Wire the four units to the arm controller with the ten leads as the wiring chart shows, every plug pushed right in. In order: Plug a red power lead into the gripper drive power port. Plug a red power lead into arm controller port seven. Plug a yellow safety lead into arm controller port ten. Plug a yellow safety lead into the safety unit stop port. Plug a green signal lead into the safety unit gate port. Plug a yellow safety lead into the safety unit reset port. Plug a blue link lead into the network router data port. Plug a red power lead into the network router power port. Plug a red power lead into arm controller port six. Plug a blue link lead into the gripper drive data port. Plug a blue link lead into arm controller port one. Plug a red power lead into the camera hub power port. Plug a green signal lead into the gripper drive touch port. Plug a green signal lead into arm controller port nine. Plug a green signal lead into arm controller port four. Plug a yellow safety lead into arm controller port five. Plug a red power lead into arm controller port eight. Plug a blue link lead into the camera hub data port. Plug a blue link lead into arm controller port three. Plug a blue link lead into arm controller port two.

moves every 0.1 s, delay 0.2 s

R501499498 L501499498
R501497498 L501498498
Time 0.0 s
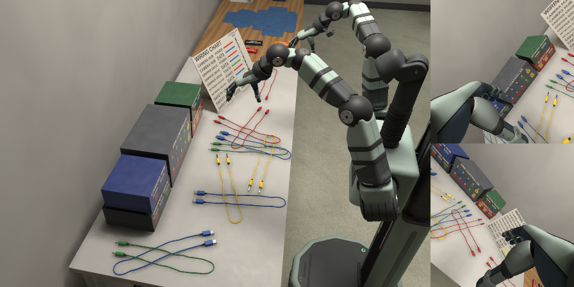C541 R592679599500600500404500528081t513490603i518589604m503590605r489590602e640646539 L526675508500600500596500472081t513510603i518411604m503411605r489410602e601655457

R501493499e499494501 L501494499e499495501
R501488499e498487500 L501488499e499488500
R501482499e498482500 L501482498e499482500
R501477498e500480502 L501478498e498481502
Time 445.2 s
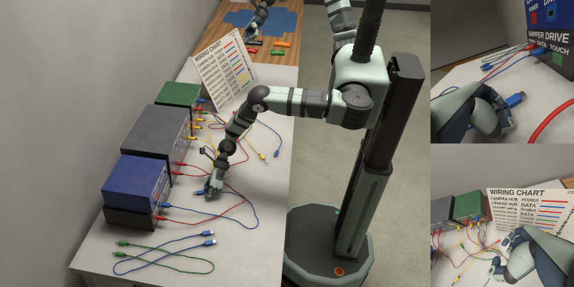C541 R541683635493552415444568547015t514520591i514559591m505536562r492534556e615613628 L490772487450587495490500599003t515473590i515451592m505463562r492466555e540675505

Lt500496500i501505499
Lt499500500i500501500
Lt500496498i501504497m500500499r500500499
Lt500492496i501508495m500500497r500500497
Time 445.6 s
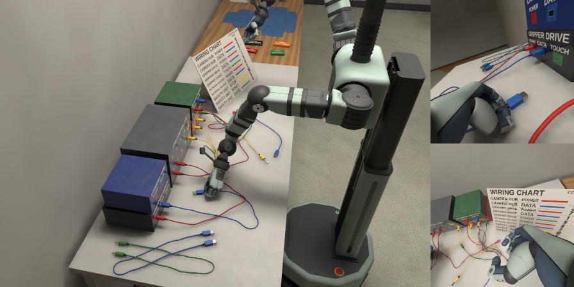C541 R541683635493552415444568547015t514520591i514559591m505536562r492534556e615613628 L490772487450587495490500599000t515471591i516455592m505463562r492466555e540675505

Lt501491495i502509494
Lt500494498i501506497m500500497
L501498499t500496499i501504498m500500497r500500498
L501496499r500500498
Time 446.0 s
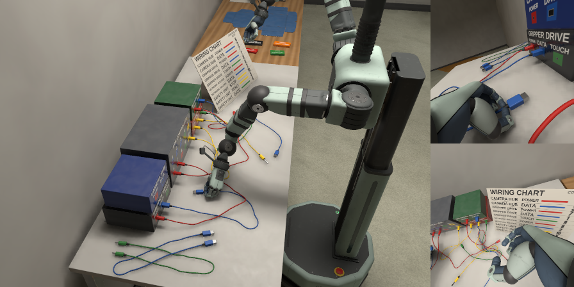C541 R541683635493552415444568547015t514520591i514559591m505536562r492534556e615613628 L490772487450587495490500599000t515470590i516457591m505463560r492466553e540675505

L500492499i501505497m500500497r500500498
L500488499r500500498
L501484499
L501481499m500500498r500499498
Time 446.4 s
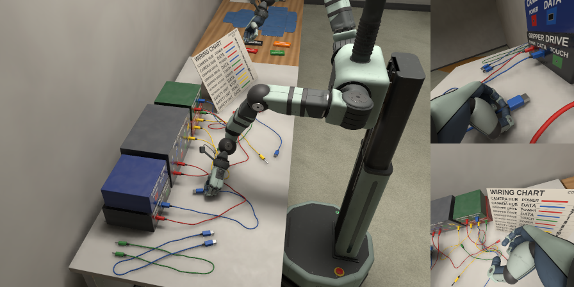C541 R541683635493552415444568547015t514520591i514559591m505536562r492534556e615613628 L490769487450587495490500599000t515471590i516456592m505463556r492466551e540674505

L501483498
L501489498
L500494499
hold
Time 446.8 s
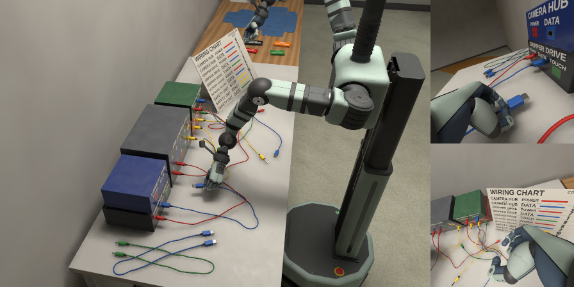C541 R541683635493552415444568547015t514520591i514559591m505536562r492534556e615613628 L490762487450587495490500599000t515471590i516456592m505463554r492465548e540667504

hold
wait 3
L502500499
hold
hold
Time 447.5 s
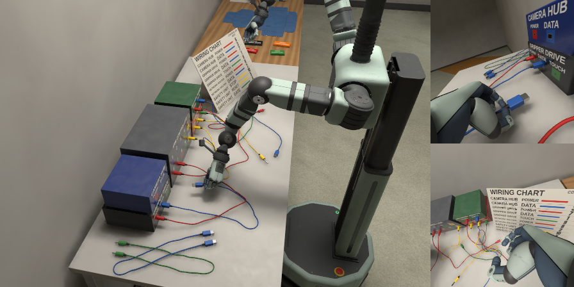C541 R541683635493552415444568547015t514520591i514559591m505536562r492534556e615613628 L490762487450587495490500599000t515471590i516456592m505463554r492465548e540666503

L501500499
hold
L501499499
L500495500
L500489500500501501500
L498481502500503502500
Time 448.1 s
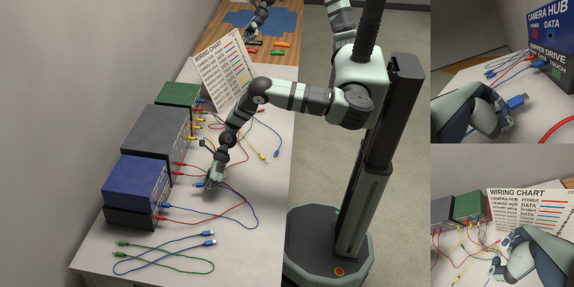C541 R541683635493552415444568547015t514520591i514559591m505536562r492534556e615613628 L490761487450587495490500599000t515471590i516456592m505463554r492465548e540665503

L495473505500506502500
L492469510500509503500
L488470514500510504500
L485474517501512505500
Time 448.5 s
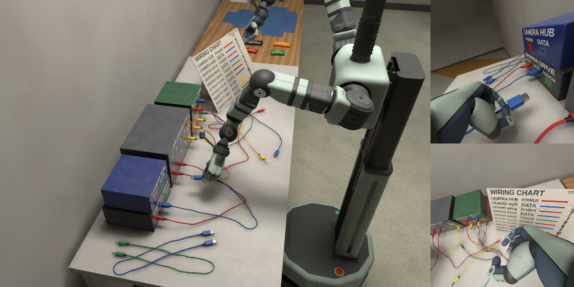C541 R541683635493552415444568547015t514520591i514559591m505536562r492534556e615613628 L488752489448585498497500600000t515471590i516456592m505463554r492465548e541659503

L484478517501513505500
L487487514501511504500
L488497509501508503500
L490505505500504502500
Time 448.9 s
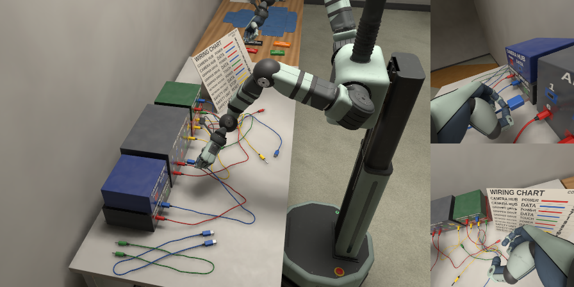C541 R541683635493552415444568547015t514520591i514559591m505536562r492534556e615613628 L481741497442581509515500599000t515471590i516456592m505463554r492465548e543650503

L492510502500502501500
L495510501
L498506500
L500502499
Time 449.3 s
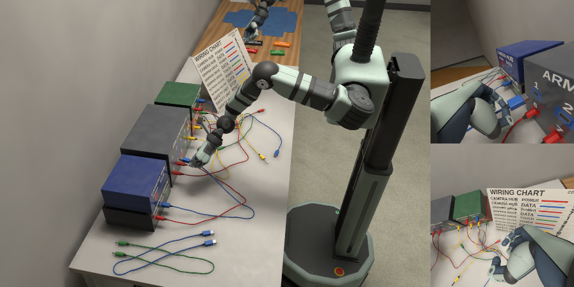C541 R541683635493552415444568547015t514520591i514559591m505536562r492534556e615613628 L476744500441580512521500598000t515471590i516456592m505463554r492465548e543652504

hold
hold
hold
L497500499501498497500
L494501499502496494500
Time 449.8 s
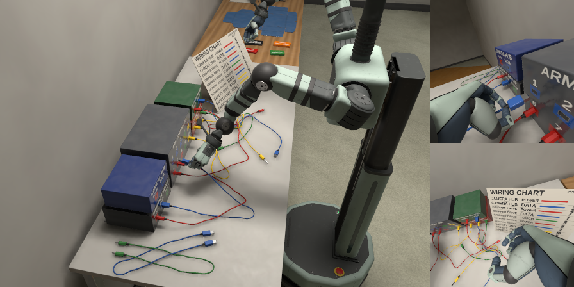C541 R541683635493552415444568547015t514520591i514559591m505536562r492534556e615613628 L476745500441580512521500598000t515471590i516456592m505463554r492465548e542654505

L492501499503496493500
L491500499503496493500
L492499499501497495500
L494499500
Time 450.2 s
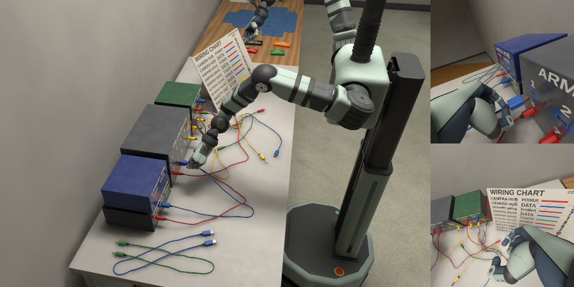C541 R541683635493552415444568547015t514520591i514559591m505536562r492534556e615613628 L473746500448584512516495599000t515471590i516456592m505463554r492465548e542656504

L495500501
L497500500
L498499499
Lt501494498i501506497m500499499r500499499
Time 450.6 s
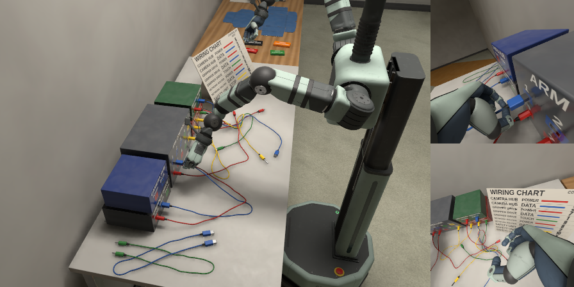C541 R541683635493552415444568547015t514520591i514559591m505536562r492534556e615613628 L470746500450586511514495599000t515470590i516456592m505463554r492465548e542657505

Lt501493497i501507496
Lt501492496
Lt502490495i502510494
L499498500501500501500t503483490i504516488m500500501
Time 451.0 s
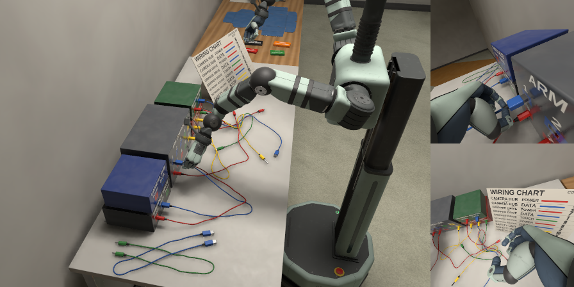C541 R541683635493552415444568547015t514520591i514559591m505536562r492534556e615613628 L470746500450586511514495599000t514470590i516456592m505462553r492464547e541658505

L497497501501500502500t504479486i505519484
L495497501i505519484m499500500
L493498502m500500499
L492498502
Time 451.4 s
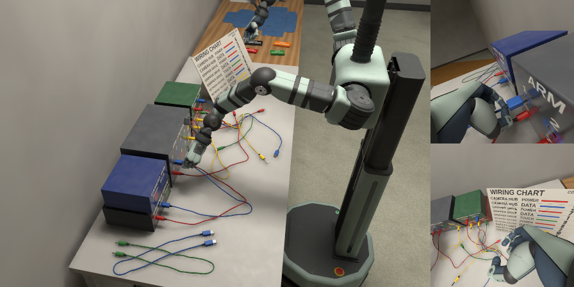C541 R541683635493552415444568547015t514520591i514559591m505536562r492534556e615613628 L469746501449585512514494599000t514469590i516457591m505462554r492464547e541658505

L491497502
L490497503
L489497504
hold
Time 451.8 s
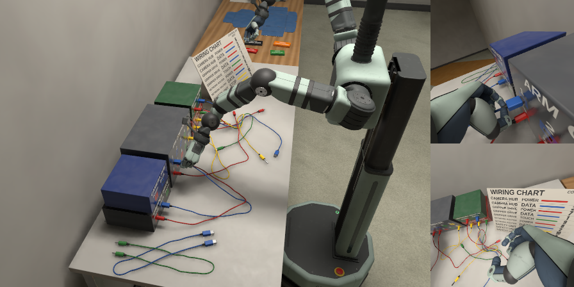C541 R541682634493553415444568547015t514520591i514559591m505536562r492534556e615613628 L468745501450586511513494599000t513468589i516457591m506462553r492464547e541660506

hold
L493497503
hold
L493497502
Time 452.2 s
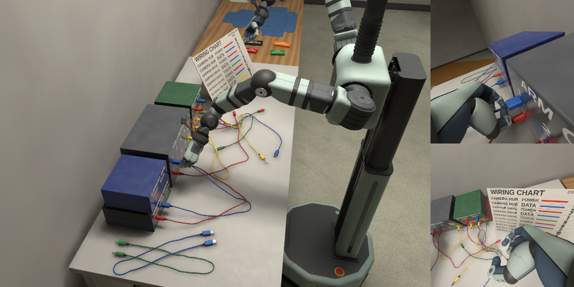C541 R541683635493552415444568547015t514520591i514559591m505536562r492534556e615613628 L467745501450586511513494599000t513468589i516457591m506462553r492464547e541661506

L497498500
L501499499t505481488
L502500499t504487493i503512491m500500502r500500501
Lt502499500i500498498m500501503r500501504
